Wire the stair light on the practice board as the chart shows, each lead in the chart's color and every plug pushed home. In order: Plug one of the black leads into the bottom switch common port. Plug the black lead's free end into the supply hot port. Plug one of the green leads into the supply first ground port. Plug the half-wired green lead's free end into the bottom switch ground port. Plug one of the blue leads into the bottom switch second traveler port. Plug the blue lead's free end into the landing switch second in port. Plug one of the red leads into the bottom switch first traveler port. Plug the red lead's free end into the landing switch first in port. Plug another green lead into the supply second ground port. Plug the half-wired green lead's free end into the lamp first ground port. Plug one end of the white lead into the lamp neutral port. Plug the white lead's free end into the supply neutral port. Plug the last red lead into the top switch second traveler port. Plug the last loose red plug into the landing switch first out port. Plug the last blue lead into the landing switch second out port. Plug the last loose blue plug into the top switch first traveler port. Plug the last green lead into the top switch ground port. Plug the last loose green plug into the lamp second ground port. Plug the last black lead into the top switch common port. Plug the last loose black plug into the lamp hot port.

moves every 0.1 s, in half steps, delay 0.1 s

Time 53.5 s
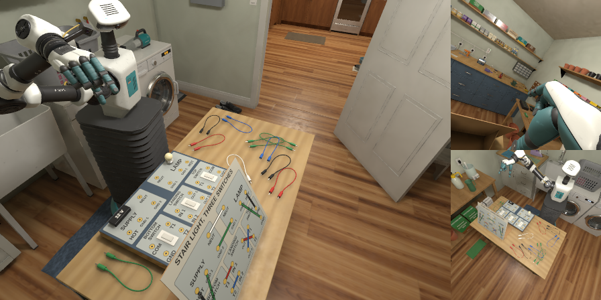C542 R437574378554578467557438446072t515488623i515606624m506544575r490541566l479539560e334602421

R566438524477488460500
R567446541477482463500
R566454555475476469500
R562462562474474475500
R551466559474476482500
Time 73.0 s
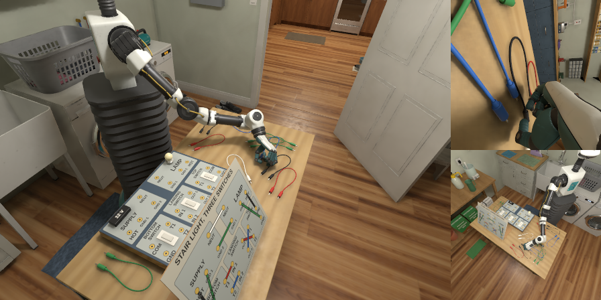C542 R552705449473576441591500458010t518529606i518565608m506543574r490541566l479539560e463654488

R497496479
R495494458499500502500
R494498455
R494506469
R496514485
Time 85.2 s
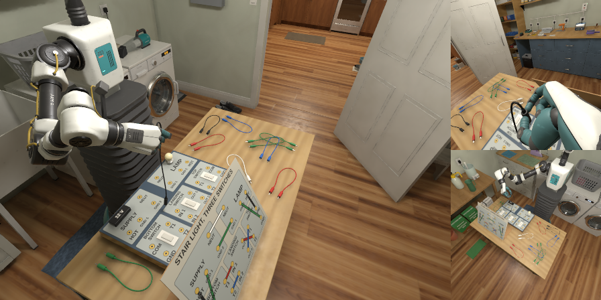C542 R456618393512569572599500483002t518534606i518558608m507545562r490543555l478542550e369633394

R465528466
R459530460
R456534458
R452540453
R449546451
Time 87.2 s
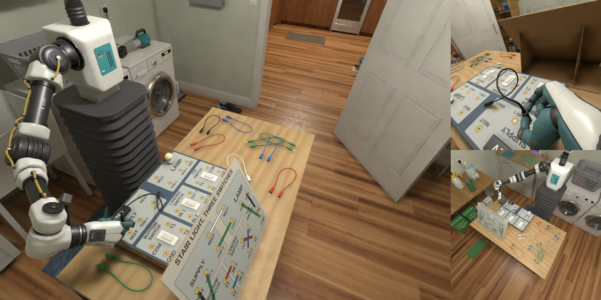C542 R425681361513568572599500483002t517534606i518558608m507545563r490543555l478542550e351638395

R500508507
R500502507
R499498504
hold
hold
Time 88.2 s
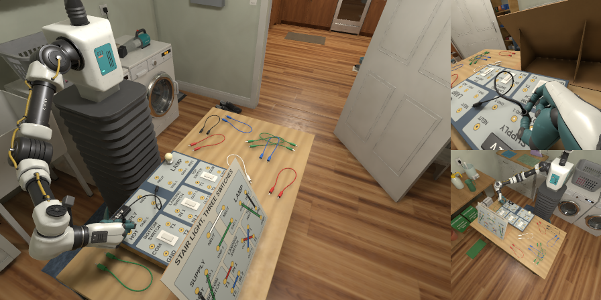C542 R425684362512568572599500483002t517534606i518558608m507545563r490543555l478542550e352639396

hold
hold
hold
hold
hold
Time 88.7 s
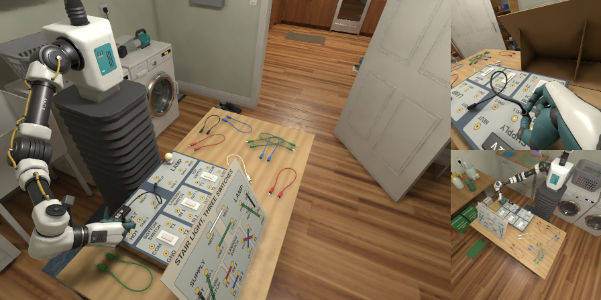C542 R425684362512568572599500483002t517534606i518558608m507545563r490543555l478542550e351639396

hold
hold
hold
hold
hold
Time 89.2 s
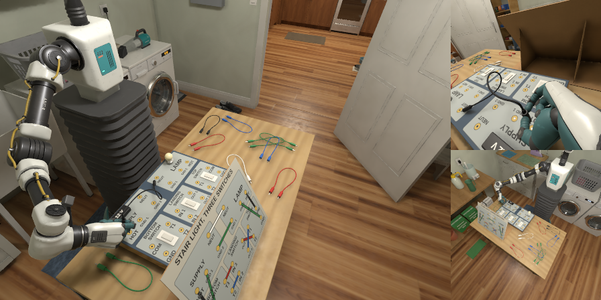C542 R425684362512568572599500483002t517534606i518558608m507545563r490543555l478542550e351639396

hold
hold
hold
hold
hold
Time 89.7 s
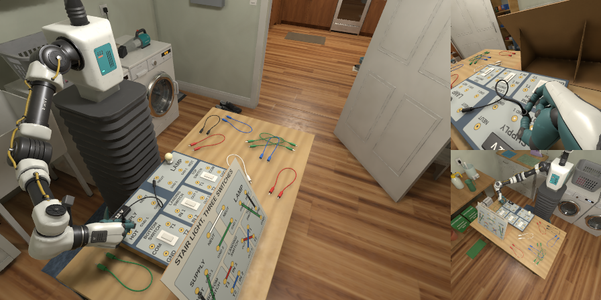C542 R425684362512568572599500483002t517534606i518558608m507545563r490543555l478542550e351639396

hold
hold
hold
hold
R499494502
R499490502
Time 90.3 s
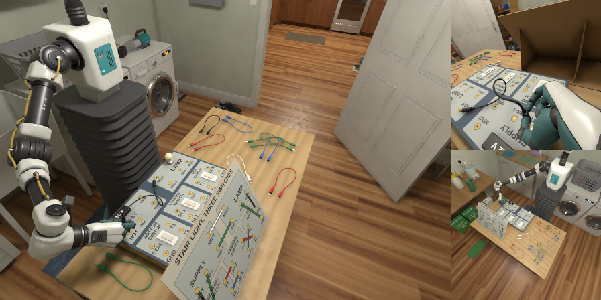C542 R425684362512568572599500483002t517534606i518558608m507545563r490543555l478542550e351639396

R499484504
R499476504
R501466503497500501500
R502458501492500502500
R503448502486500503500
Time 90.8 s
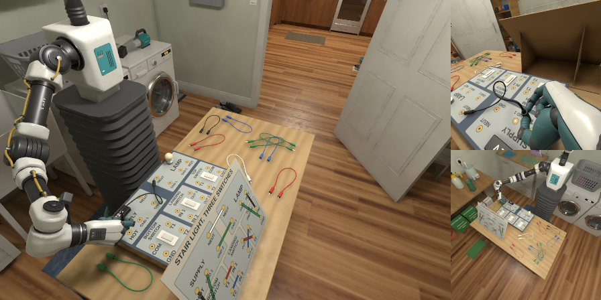C542 R425680362512569572599500483002t517534606i518558608m507545563r490543555l478542550e349638395

R508440503481500504500
R511432502475500505500
R513424502469500506500
R516416501464500507500
R519410501458500508500
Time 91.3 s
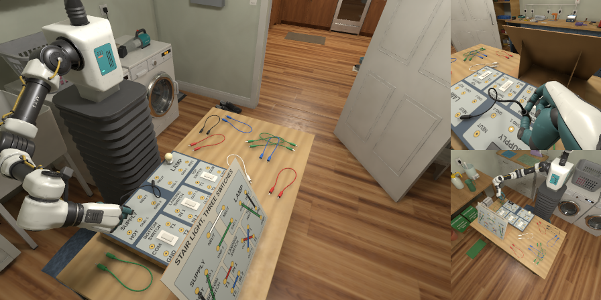C542 R427664361509582556599500483002t517534606i518558608m507545563r490543555l478542550e341631392

R522410500451500508500
R523412501447500510500
R526414501444500510500t502510495i502491495r500500501
R529414500442500511500t502512494i502489494
R533418501443500509500t502514492i502488492
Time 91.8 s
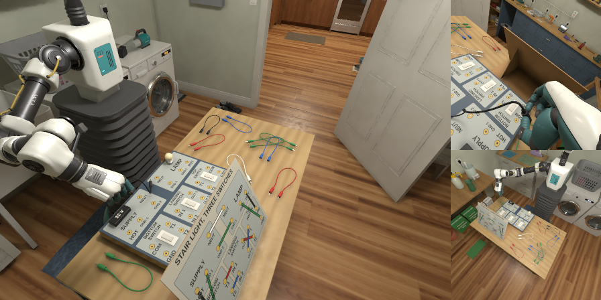C542 R433642359502599514599500483002t517534606i518558608m507545563r490543555l478542550e345628390

R537422503448498505500t502516491i503486491
R539424507457496499500t503517489i504485490
R542430509467494495500t503518489i503484489
R544434511478492490500t502516490i503485491
R543436515487490487500t502517489i503485490
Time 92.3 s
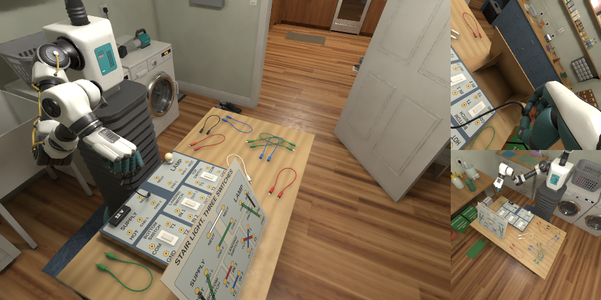C542 R443621357502596471599493485002t518534606i518558608m507545563r490543556l478542550e373636397

R541440518498488482500t501513492i502488493m500500499r499500499
R540446523510486478500t501508495i501492495
R535452527524484475500t501508496i501493496
R528456529532484474500t501509495i501492496
R519464532543484476500t501511494i502490495
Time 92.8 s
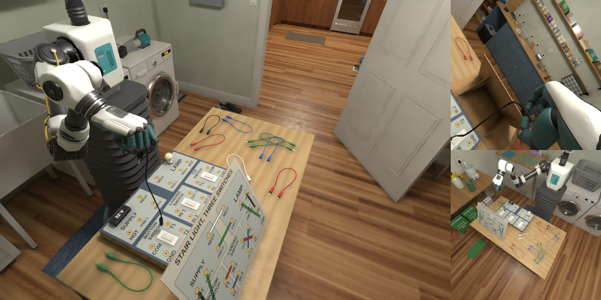C542 R455607362522595476597476496002t518534606i518558608m507545562r489543555l478542550e382631397

R510470536551484479500t501513493i502489493
R497478539555486484500t502515492i503487492
R485488543556486492500t502516490i503485490m500500501
R476498546558488501500t503518489i504484489
R471506546554490506500
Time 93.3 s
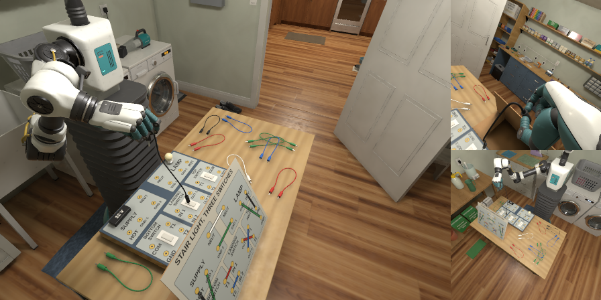C542 R457600373536591522593464494002t517534606i518558608m507545562r489543555l478542550e371625391

R479504531535494505500t503520488i504482488
Ri504482489
R498498506503498499500t502518489i503484490
Rt501514492i502488493m500500499
Rt501510495i501491495
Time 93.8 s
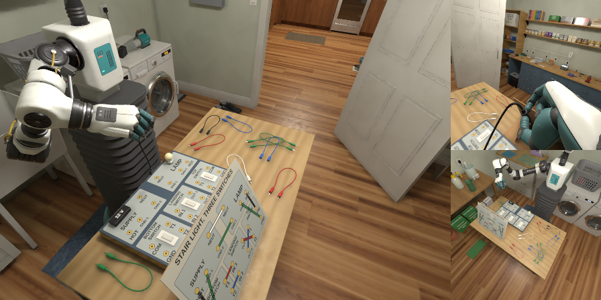C542 R452601380532583546594469490002t518534607i519558608m507545563r489543555l478542550e363623388

hold
hold
hold
hold
hold
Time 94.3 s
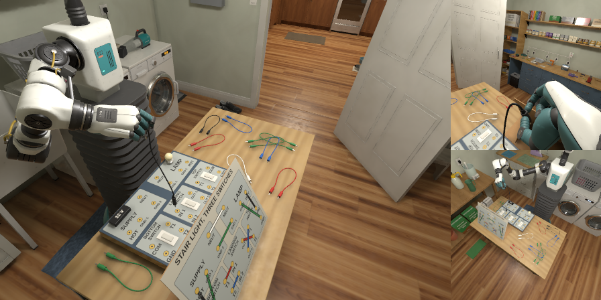C542 R452601380532582547594469491002t517534607i518557608m507545562r489543555l478542550e363623388

R481510524520496506500
R465524544540494515500
R457532548545494519500m500500501
R462532544540494520500t502513493i503489493
R467536541534496518500t502515492i503487492
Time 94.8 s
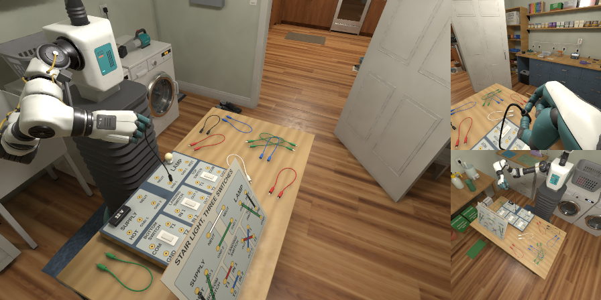C542 R447606387523573565597479488002t517534607i518557608m507545562r489543555l478542550e353623387

R473538535528498516500t502516491i502485491
R479538524520502516500t503517490i501483489
R483534510514504515500t503517490i503484489
R489532495508508510500t503515491i503485490m500500499
R496530481503512507500t502510494i502490494
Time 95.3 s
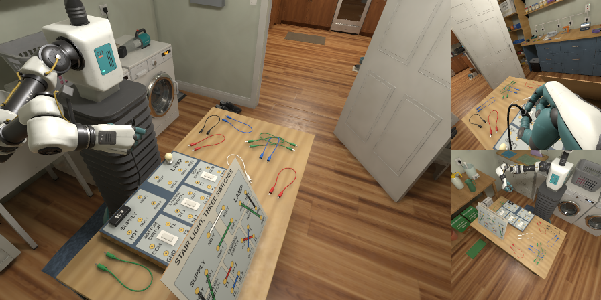C542 R439616394513558580599498485002t517535607i518558609m507545563r489543555l478542550e340620387

R502528465499514504500t502509495i502491495
R504528455496518502500
R508532445493520503500
R507534440493520503500
R509540434493522503500
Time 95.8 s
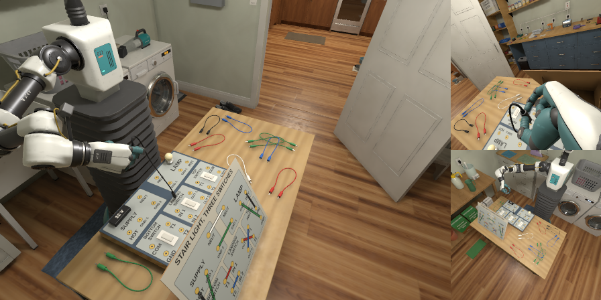C542 R440625384522560577596502471002t517535607i519558609m507545562r489543555l478542550e336619388

R510546429493524503500
R510552432493524503500t502510495i501490494m500500501
R510560436493522503500t502512493i501488492
R508566442493520503500t502514492i502486491
R507574447493520503500t502516490i503485490
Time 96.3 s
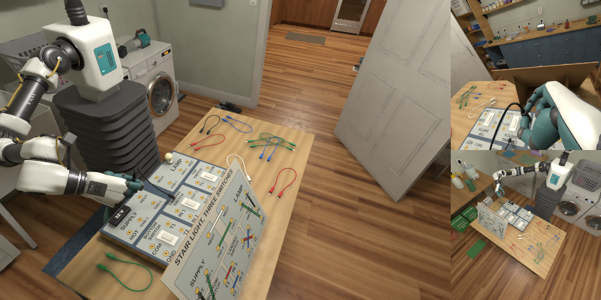C542 R443639364536564568588502452002t517534607i518558608m507545563r489543555l478542550e340627390

R508578457493518503500t503518489i504484489
R508584464494514501500t503520488i503482487
R506582473497512501500
R505580479497510501500
R505574486496508502500
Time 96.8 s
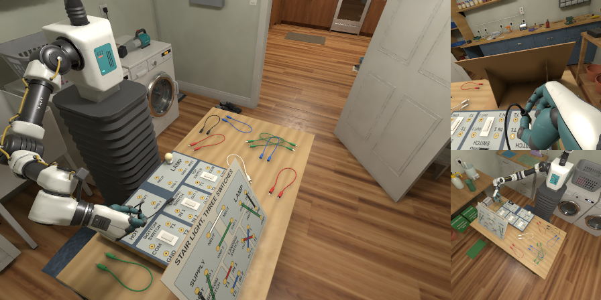C542 R446661352544567560580501440002t518534607i518557608m507545563r489543555l478542550e347637394

R504566491
R503556495
R504546498t503518489i504484489
R504534501498502499500t503520487i504482488
R502528504t502516490i503486491m500500499
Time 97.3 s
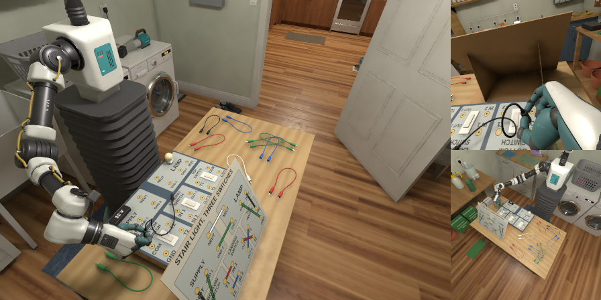C542 R447679349546568557578501437002t518534607i518557608m507545563r489543555l478542550e354643398

R501518506t501512494i502490494
R501510506t501510495i502491495
hold
hold
hold
